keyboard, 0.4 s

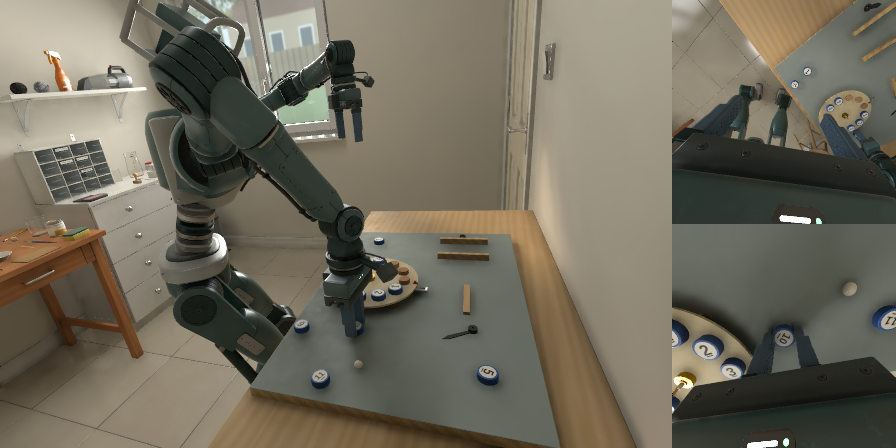R -18 419 559, 0 100 0, -44 0 -90, 29. L 22 128 1013, 0 100 0, 36 0 -93, 110. Base. Camera 453, -5 36 93, 99 13 0

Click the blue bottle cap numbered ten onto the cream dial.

R> d17 r47 w33 q23 j1 x28
